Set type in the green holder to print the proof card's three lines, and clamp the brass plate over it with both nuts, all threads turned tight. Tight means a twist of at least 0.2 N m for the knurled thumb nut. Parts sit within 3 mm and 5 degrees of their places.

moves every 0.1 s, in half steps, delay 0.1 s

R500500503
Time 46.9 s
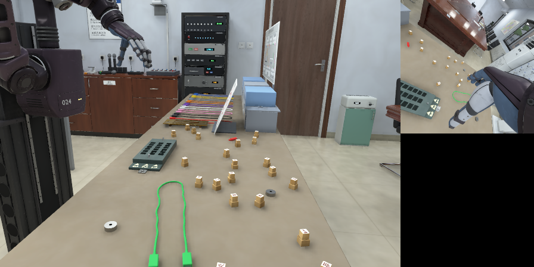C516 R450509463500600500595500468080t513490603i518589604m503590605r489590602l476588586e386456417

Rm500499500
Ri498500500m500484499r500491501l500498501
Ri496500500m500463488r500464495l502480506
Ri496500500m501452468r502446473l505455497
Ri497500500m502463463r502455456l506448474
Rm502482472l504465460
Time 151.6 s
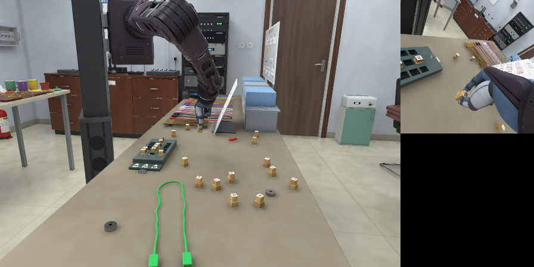C516 R498565503500600502476498597003t513527605i514550606m505537557r492534551l482533546e484482433

R426502479500424500500
R426504479499422501500
R426506479499422501500
R427510480499422501500
R433514480500422500500e529520520
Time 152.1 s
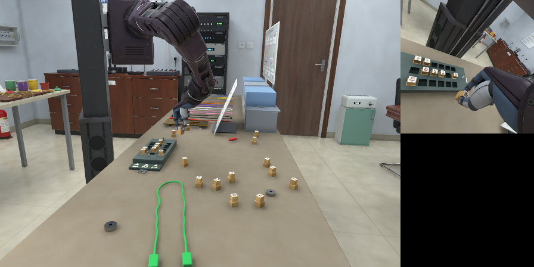C516 R480566497499600501424498566003t513527605i514550606m505537557r492534551l482533546e485483433

R440518482500422500500e537524526
R455526487500434500500
R472538493499450501500
R487540498499470501500
R494536500
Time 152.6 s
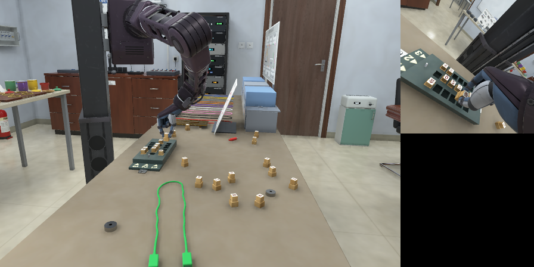C516 R469573494498600501402498518003t513527605i514550606m505537557r492534551l482533546e492490439

R499524501
R499512501
hold
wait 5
R500500503
hold
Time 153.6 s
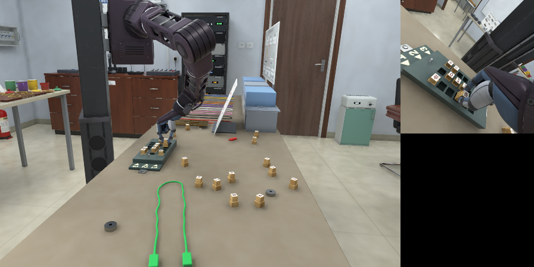C516 R469577494498600501401498515003t513527605i514550606m505537557r492534551l482533546e495493441

hold
R499502501
R497504500500500497500
R497508500
R499510501500500497500
R499512501
R499512501
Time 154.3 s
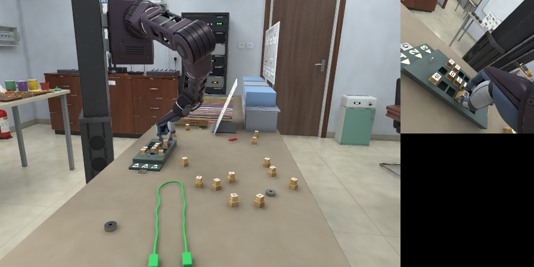C516 R468578494499600501401499515003t513527605i514550606m505537557r492534551l482533546e495494442

R499512501
R500510503
R500508503
hold
hold
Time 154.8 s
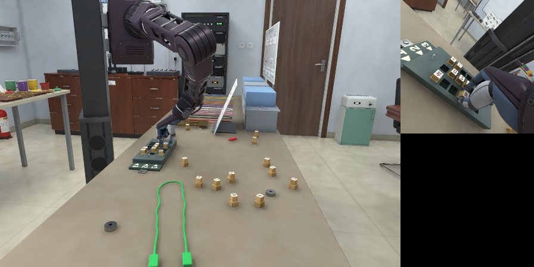C516 R468581494499600501401499515003t513527605i514550606m505537557r492534551l482533546e496495443

hold
Rt500503499i500498499
Rt500499500i500499500
Rt500498500i500502500
Rt500496500i500504500
Rt500495500i499508500m500500501r500500501l500500501
Rt500495500i499508500m500500502r500500502
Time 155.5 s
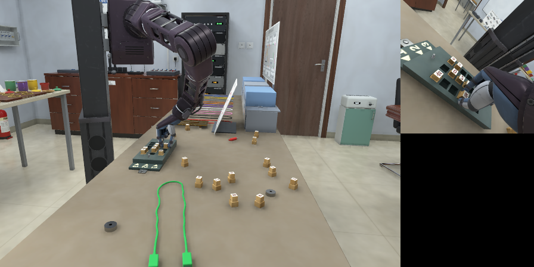C516 R468581494499600501401499515006t513525605i514551606m505537557r492534551l482533546e496495443

Rm500501503
Rt500499500i499506500m500501503r500500502l500500501
R499490501t500502500i499506500m500500502r500500502l500500501
R496474501i498506500m500500502l500500501
R509458498497512500500r500500502l500500501
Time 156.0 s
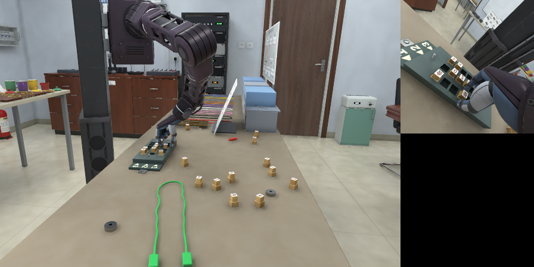C516 R469580494499600501401499515013t513520605i513555605m505537561r492534554l482533548e495495442

R529452493496534501500i499502500m500500501l500500501
R557456485493556501500i501498500
R579466476491568502500i501496500l501500501
R596478471490570504500
R603484467491570505500
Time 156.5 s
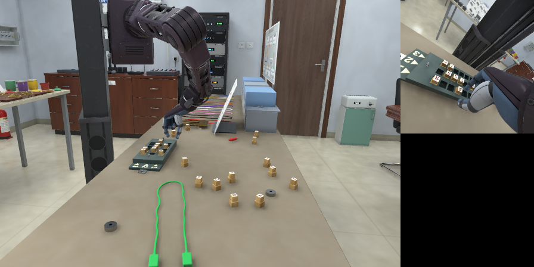C516 R477571491498600497410500544012t513522605i513558605m505537562r492534555l482533549e488486435

R609488468493570507500
R609492468494568505500
R610494466494568505500
R607494466495566507500
R609496465495568510500
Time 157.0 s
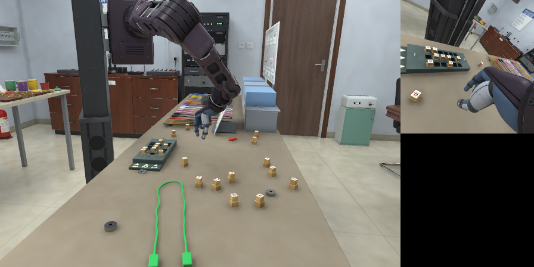C516 R503568482490599495448499586011t513522605i513556605m505537562r492534556l482533550e485482433

R609498465497568508500
R610500466497568508500
R609502465497568508500
R607504466500568508500e536512524
R606506465500570508500e539518527
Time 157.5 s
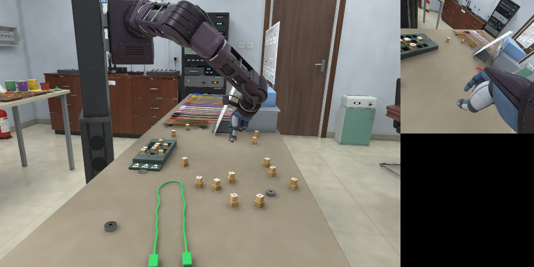C516 R529567473480598501502499600011t513522605i513556605m505537562r492534556l482533550e490484436

R602508466501568507500
R593514468501568507500
R579520473501564507500e520540525
R557524480503556506500e511542517
R533528489501540504500e504536513
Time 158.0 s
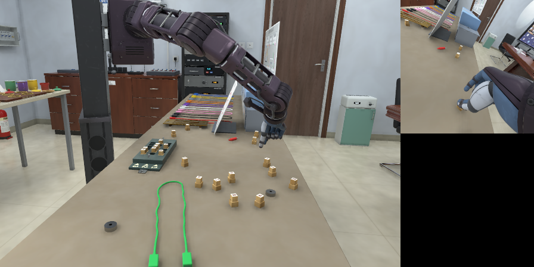C516 R552569465478596515555500583011t513522605i513556605m505537562r492534556l483533550e498490442

R513526496501522501500e501528510
R501522501
hold
hold
hold
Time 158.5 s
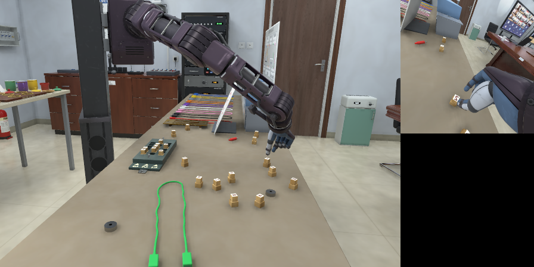C516 R557575464479595521570500572011t513522605i513556605m505537562r492534556l482533550e498496445

R494516505
R490530510500502500500
R488538514e494532508
R490534512e491532508
R493526507e493528510
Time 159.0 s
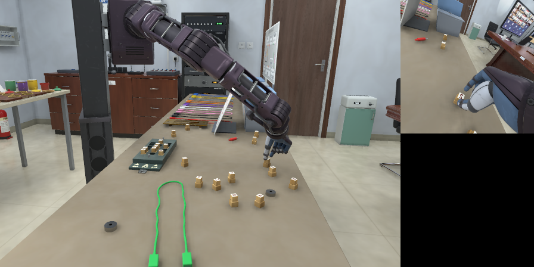C516 R556580465479595521570500571011t513522605i513556605m505537562r492534556l483533550e498499446

R496516504e497518508
R497508503
hold
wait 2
Rt500505500i500496500
hold
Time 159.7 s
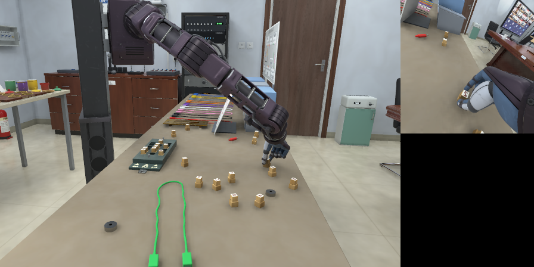C516 R555584466479596521570500571011t513522605i513556605m505537562r492534556l483533550e497503447

Rt500505500
Rt500505500i500496500
Rt499505500
Rt500501499i500499500
Rt500505498i501496498r500500499
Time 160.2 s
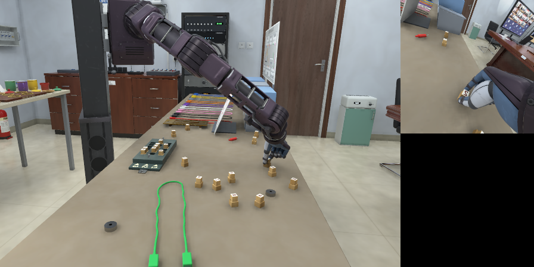C516 R555584466479596521570500571003t513528605i513552606m505537562r492534556l483533550e497503447

Ri501495498m500500497r500500497l500500498
R499490501t501506498i501494498
R499474501l500500498
R499446501499504499500m500500497r500500498l500500498
R496416501499510499500
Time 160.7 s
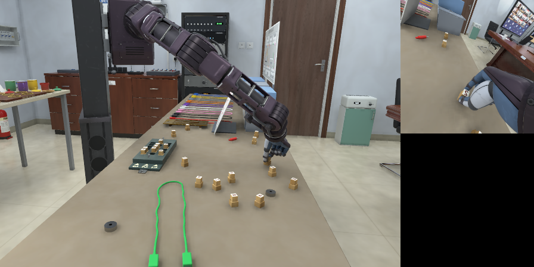C516 R555581466479596521570500571003t513529604i513551605m505537559r492534553l482533548e497502446

R483408499499522496500r500501498
R468420497499536496500
R451444497499546493500
R439462499500550492500
R429478500498550491500
